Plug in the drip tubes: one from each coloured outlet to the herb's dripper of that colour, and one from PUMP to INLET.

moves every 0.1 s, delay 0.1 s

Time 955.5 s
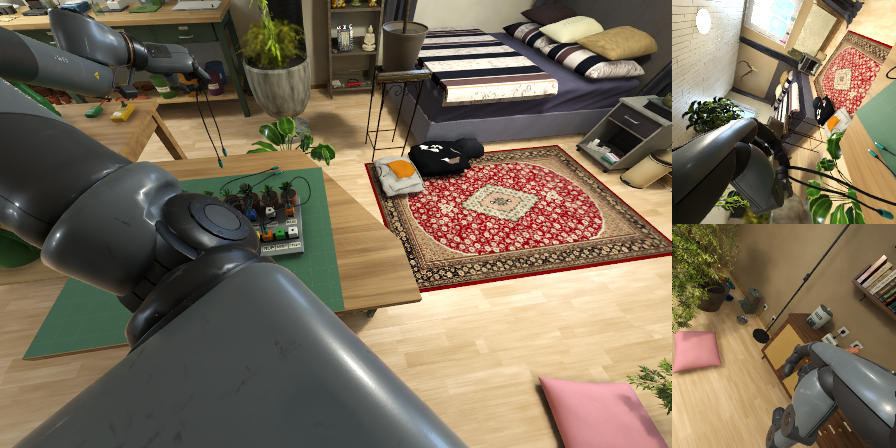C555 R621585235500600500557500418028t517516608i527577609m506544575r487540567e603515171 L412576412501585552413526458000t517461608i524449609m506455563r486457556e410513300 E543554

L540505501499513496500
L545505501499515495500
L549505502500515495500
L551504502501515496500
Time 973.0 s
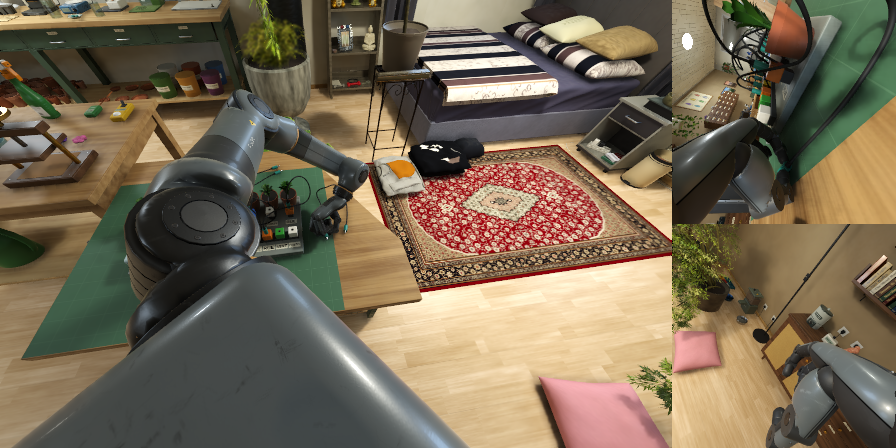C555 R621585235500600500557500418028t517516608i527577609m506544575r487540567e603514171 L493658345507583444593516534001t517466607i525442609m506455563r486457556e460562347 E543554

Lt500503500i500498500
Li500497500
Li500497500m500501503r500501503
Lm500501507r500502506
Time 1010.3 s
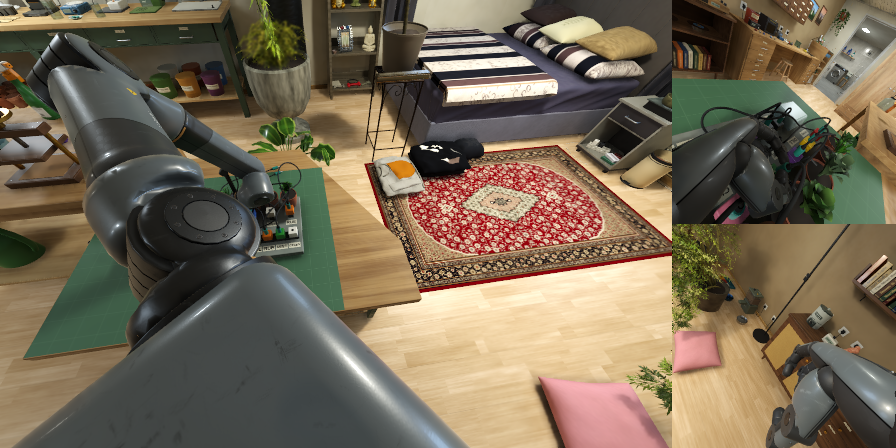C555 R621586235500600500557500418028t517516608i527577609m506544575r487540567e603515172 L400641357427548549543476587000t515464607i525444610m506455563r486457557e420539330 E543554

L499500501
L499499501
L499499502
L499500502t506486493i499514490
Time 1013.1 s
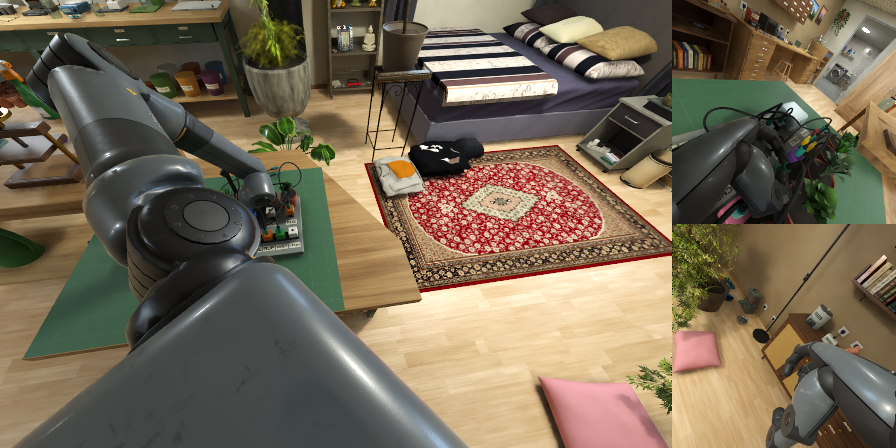C555 R621585235500600500557500418028t517516608i527577609m506544575r487540567e603515171 L401641357427547549543476587000t515464607i525444610m506455563r486457556e420539330 E543554

L501504499
L501505499
L501505499
L501506499
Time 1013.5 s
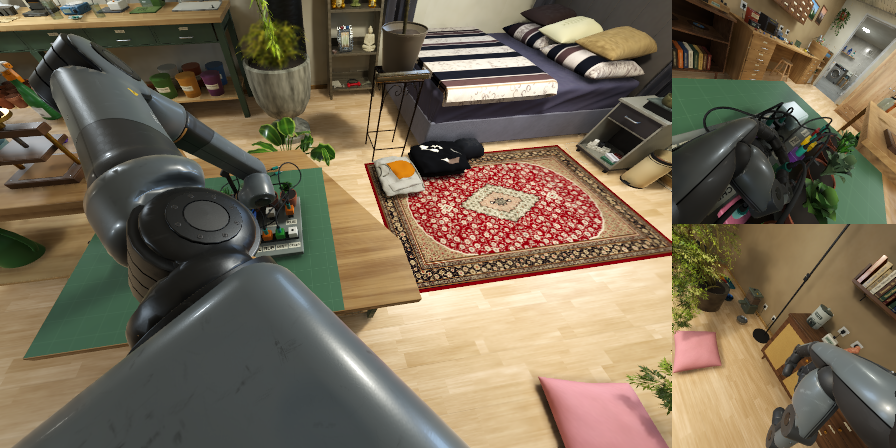C555 R621586235500600500557500418028t517516608i527577609m506544575r487540567e603515172 L401641357427548549543476587000t516465608i525444611m506455563r486457556e420539330 E543554

hold
hold
hold
hold
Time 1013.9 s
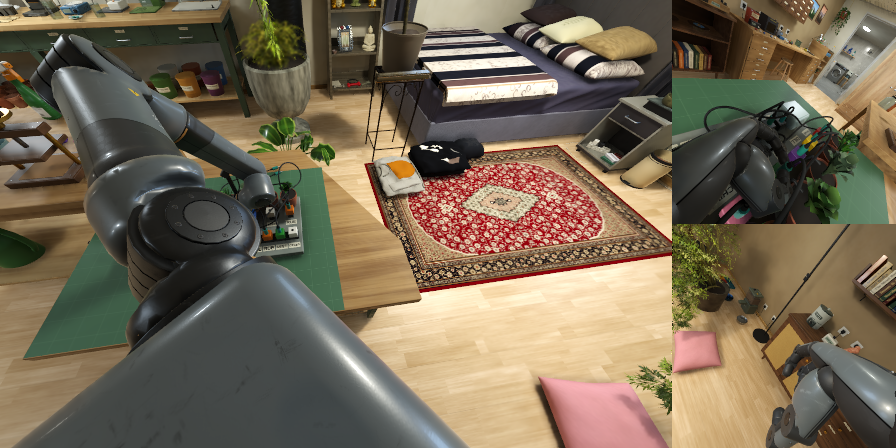C555 R621586235500600500557500418028t517516608i527577609m506544575r487540567e603515172 L401642357427548549543476587000t517465608i525444611m506455563r486457556e420539330 E543554

L500502500t501491496i499509494m500500501r500501501
L499501501t501496498i500503496m500501505r500502504
Lt500502499i500496498m500499507r500503507
L499501500t501505500i501494499m500501509r500501506
Lm500501507r500500506
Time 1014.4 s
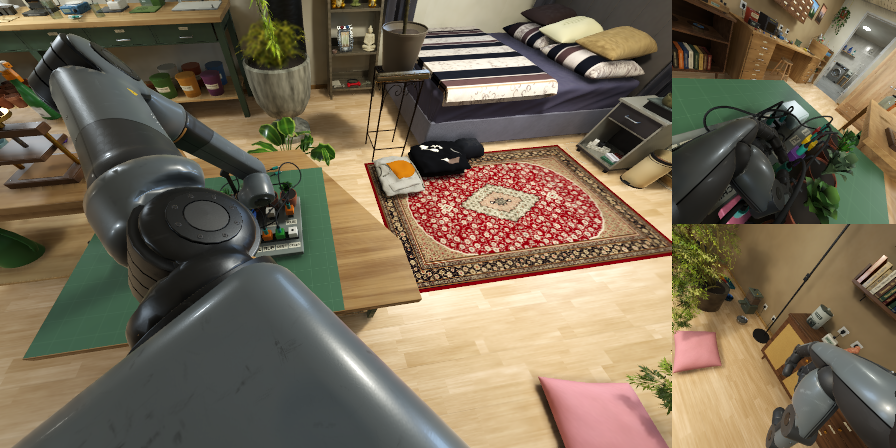C555 R621585235500600500557500418028t517516608i527577609m506544575r487540567e603515172 L401642357428548549543476587001t517466607i525442609m506455569r487459561e420539330 E543554

L499501500500500501500t500504501r500500505
L498500501498500498500t500503500
L497500501497500495500
L498500501498500496500t500501500
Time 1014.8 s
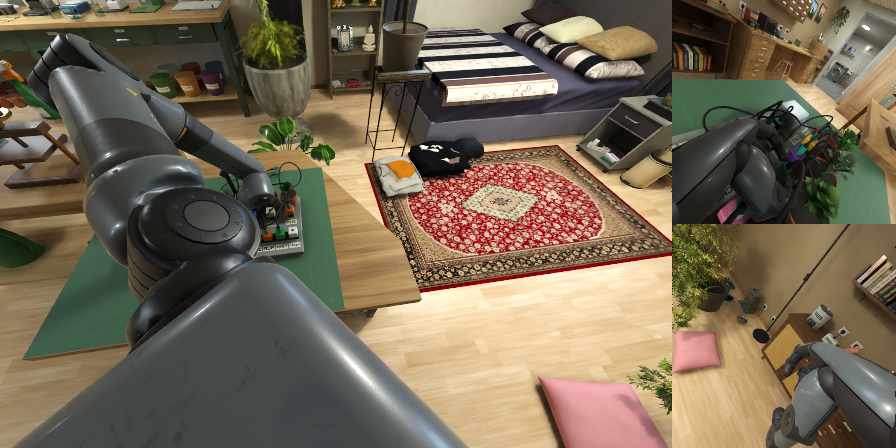C555 R621585235500600500557500418028t517516608i527577609m506544575r487540567e603515171 L400642357429551548542477588007t517471608i525438609m506457575r487459567e419538329 E543554

hold
Lt500499501
hold
Lt500499500
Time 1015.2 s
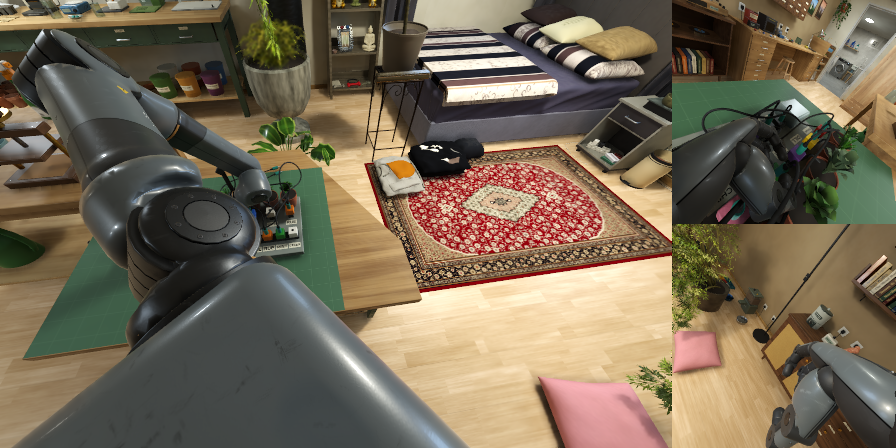C555 R621585235500600500557500418028t517516608i527577609m506544575r487540567e603515171 L400642357430554547542477588007t517471608i525438609m506457575r487459567e419538328 E543554

hold
L499500499t500499500
hold
L499500499
Lt500499500
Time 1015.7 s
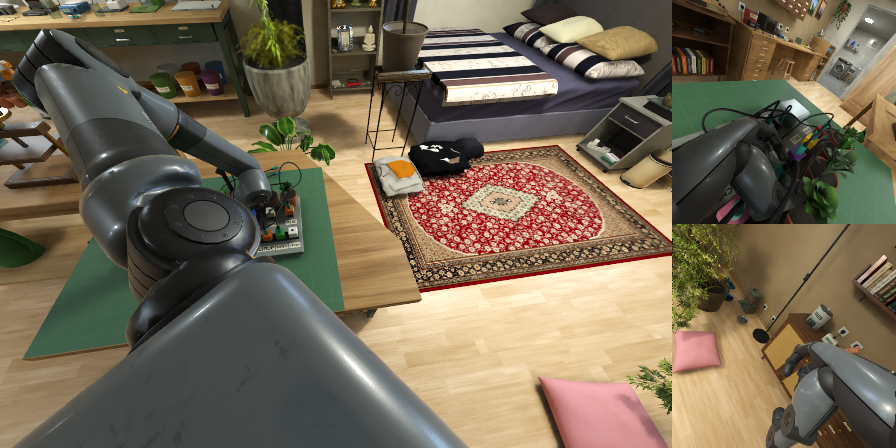C555 R621585235500600500557500418028t517516608i527577609m506544575r487540567e603515171 L400642357430554547542477588007t517470608i525438609m506457575r487459567e419538328 E543554

hold
hold
hold
L500499500t500498500
L501498500
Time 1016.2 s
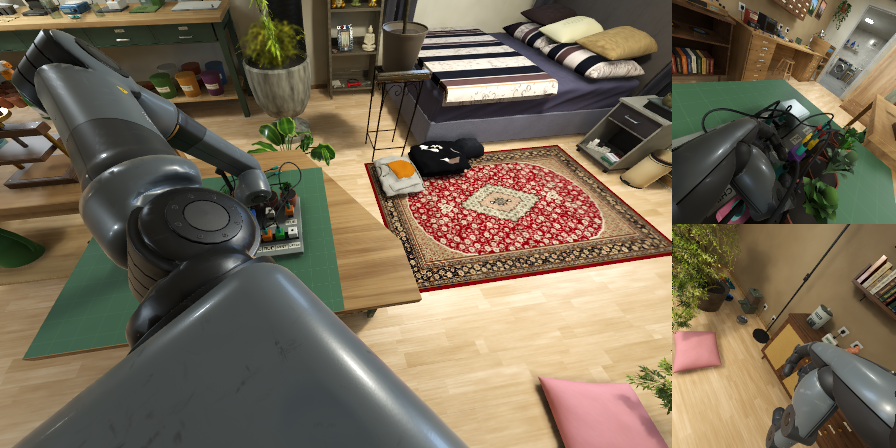C555 R621585235500600500557500418028t517516608i527577609m506544575r487540567e603515171 L400642357430554547542477588006t517470608i525438609m506457575r487459567e419537328 E543554

Lt500498499
hold
hold
Lt501500500
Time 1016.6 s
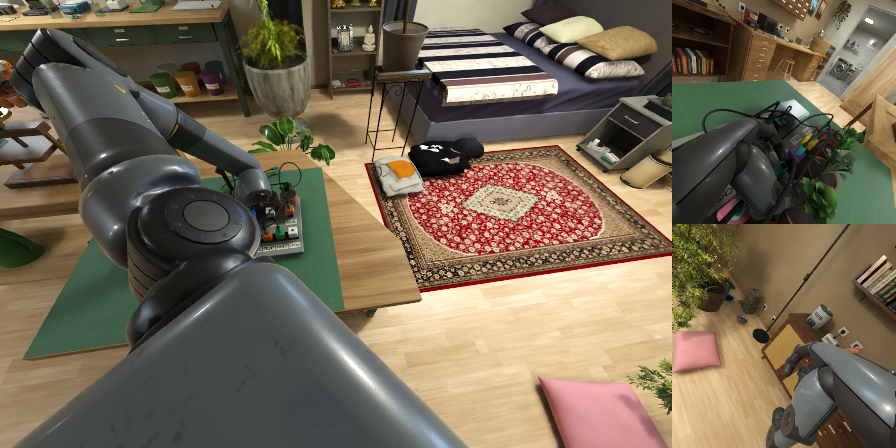C555 R621585235500600500557500418028t517516608i527577609m506544575r487540567e603515171 L400642357430554547542477588005t517468607i525438609m506457575r487459567e419537328 E543554

hold
L501500499
Lt500501500
hold
hold
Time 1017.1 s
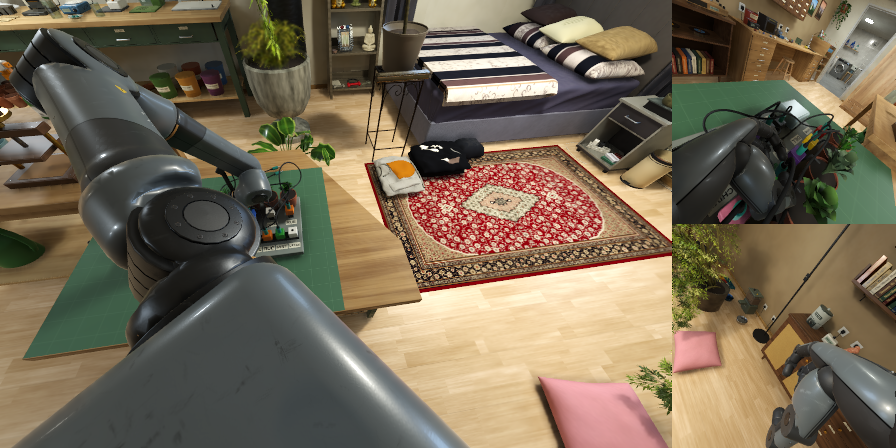C555 R621585235500600500557500418028t517516608i527577609m506544575r487540567e603515171 L400642356430554547542477588006t518469608i525438609m506457575r487459567e419537328 E543554

Lt500499500i500501500
Lt500495500i500505500
hold
Lt500501500i500505500
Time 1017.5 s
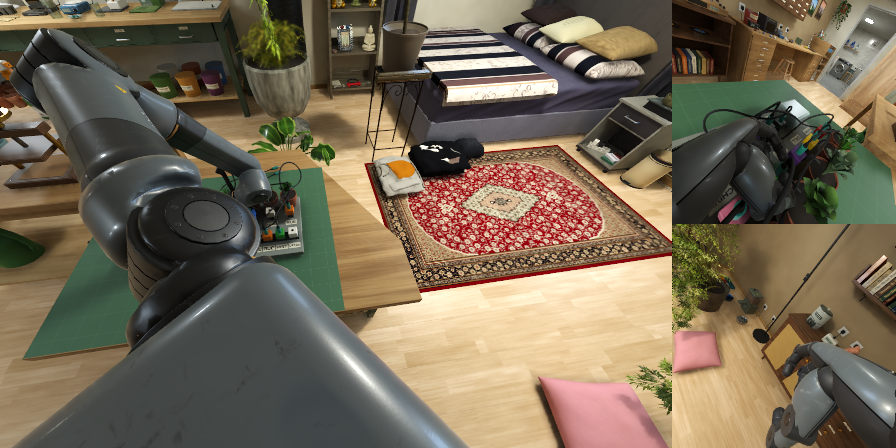C555 R621585235500600500557500418028t517516608i527577609m506544575r487540567e603515171 L400642356430554547542477588004t517468608i525439609m506457575r487459567e419537328 E543554

Li500505500
Lt500498499i500504498r500500499
Lt501491496i499507495m500500497r500500497
Lt501489496i499507495
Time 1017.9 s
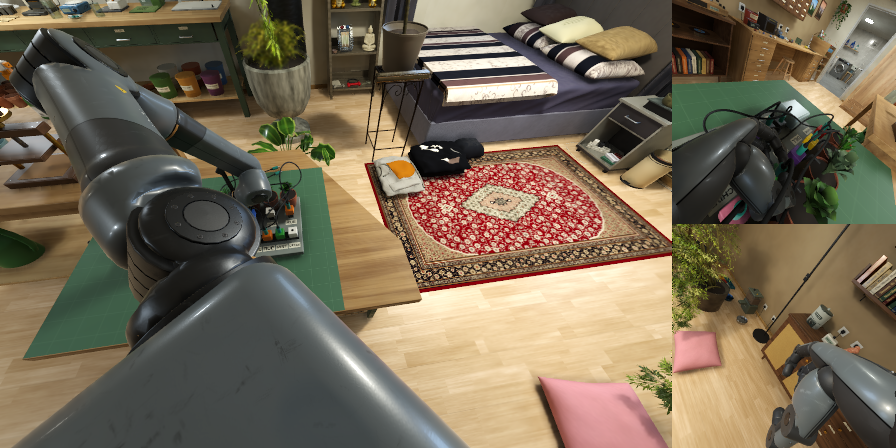C555 R621585235500600500557500418028t517516608i527577609m506544575r487540567e603515171 L401642356430554547542477588001t517468608i525445609m506457574r487459566e419537328 E543554

Lt501493498i500504498m500500497r500500497
Lm500500497r500500497
Lm500500497r500500497
Li500505498m500500497r500500497
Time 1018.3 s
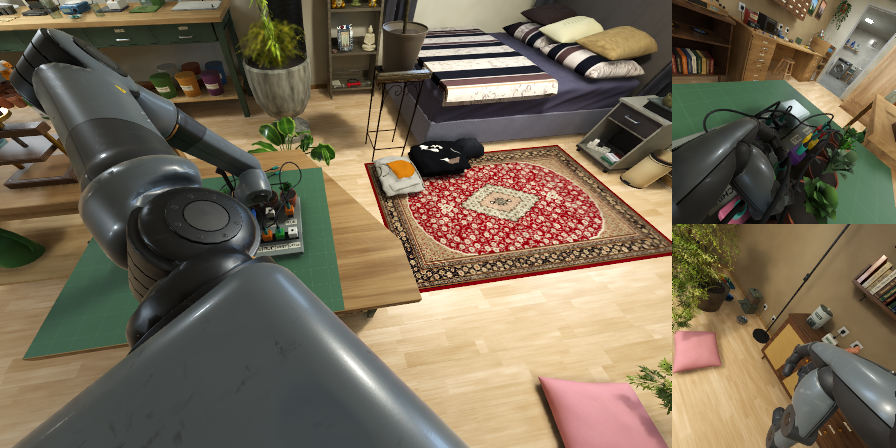C555 R621586235500600500557500418028t517516608i527577609m506544575r487540567e603515171 L401642356430554547542477588000t517466607i525445608m506456570r487459562e419537328 E543554

hold
Lm500500497r500500497
Lt501495498i500503498m500500499r500500499
Lt501499499i500499499m500500503r500500503
Lt501502500i501495500m500500506r500501506
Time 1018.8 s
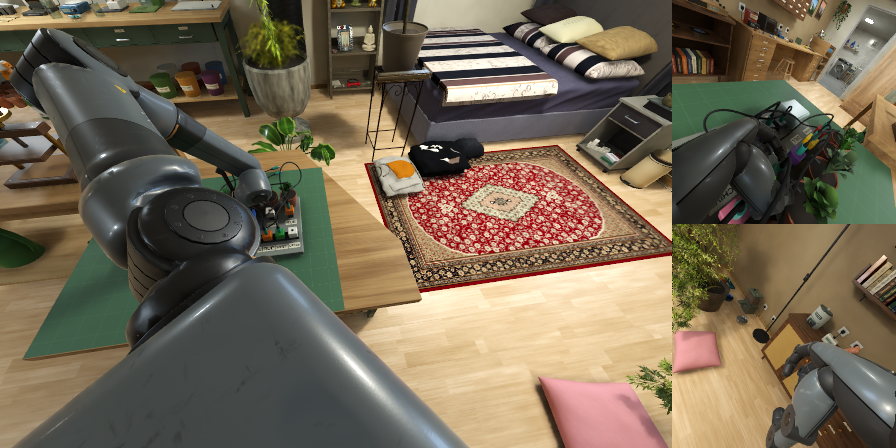C555 R621585235500600500557500418028t517516608i527577609m506544575r487540567e603515171 L401642356430554547542477588000t517467607i525444609m506457568r487459560e419537328 E543554

Lt501503500i501494500m500500506r500500506
Li500495500m500500505r500500505
hold
Lr500500501
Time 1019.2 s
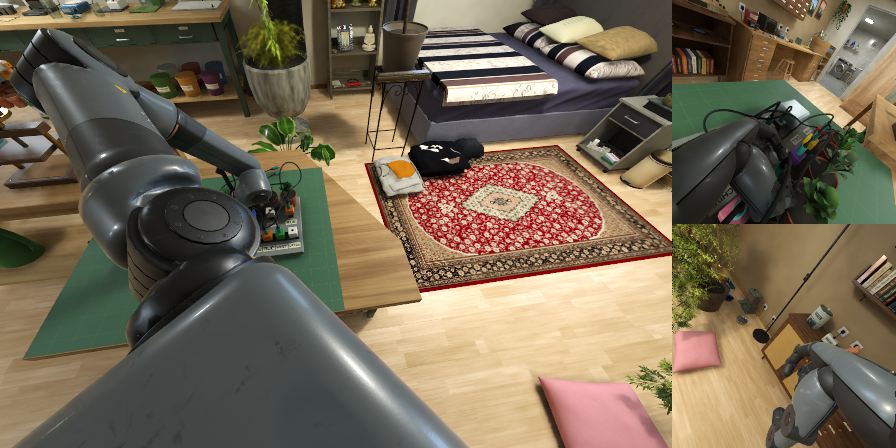C555 R621585235500600500557500418028t517516608i527577609m506544575r487540567e603515171 L400642356430554547542477588006t518469607i525438609m506457575r487460567e419537328 E543554

hold
Li500501500
hold
L501499499
L503500498
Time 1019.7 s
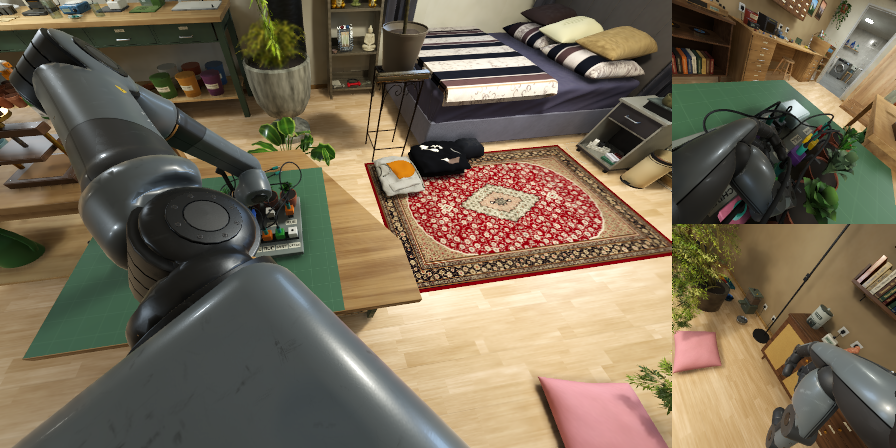C555 R621585235500600500557500418028t517516608i527577609m506544575r487540567e603515171 L401641356430554547542477588006t518470607i525439608m506457575r487460567e419537328 E543554

L503500498
L502500499t500499500
hold
Lt499499500
hold
L502499499
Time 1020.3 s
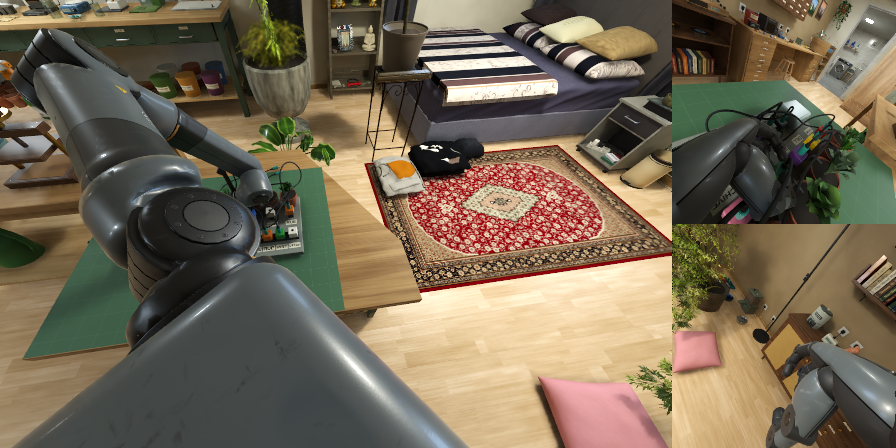C555 R621585235500600500557500418028t517516608i527577609m506544575r487540567e603515171 L401642356430554547542477588005t517469607i525439608m506457575r487460567e419537328 E543554

L503500498
hold
hold
L501499499
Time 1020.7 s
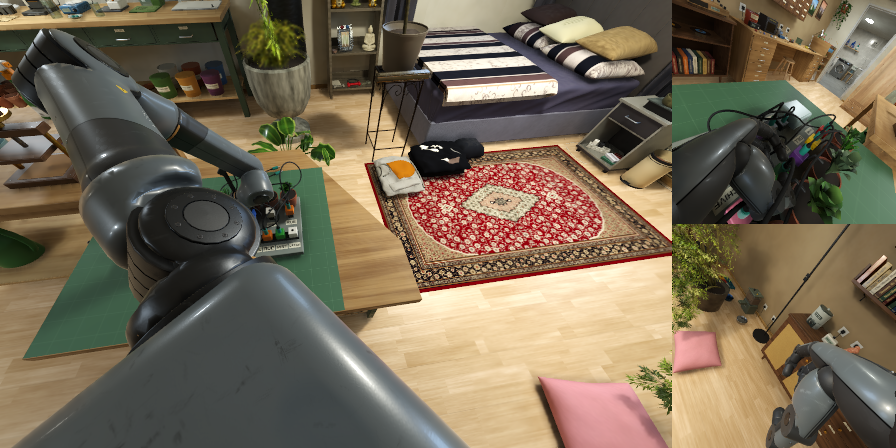C555 R621585235500600500557500418028t517516608i527577609m506544575r487540567e603515171 L402642356430554547542477588005t517469607i525439608m506457575r487460567e419537328 E543554

Lt500498500i500502500
Lt500496500i499504500
Lt500499500i499504500
Lt500501500i499504500
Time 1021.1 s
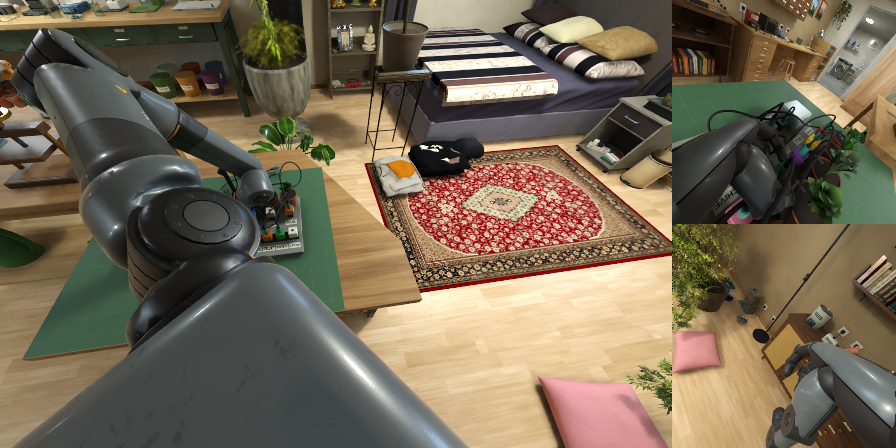C555 R621585235500600500557500418028t517516608i527577609m506544575r487540567e603515171 L402642356430554547542477588001t517467608i525442609m506457575r487460567e419537328 E543554

Lt500501500i500501500
Lt501495498i500504498m500500498r500500499
Lt502489495i500508495m500500497r500500497
Lt502486494i499511494m500500497
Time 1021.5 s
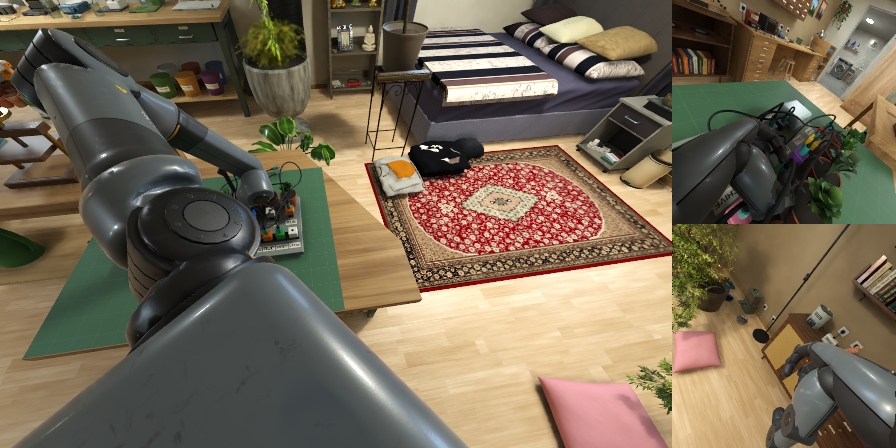C555 R621585235500600500557500418028t517516608i527577609m506544575r487540567e603515171 L402642355430554547542477588000t517466607i525443609m506457573r487460565e419537328 E543554

Lm500500497r500500497
Lm500500497r500500497
Li499512493m500500497r500500497
Lm500500497r500500497
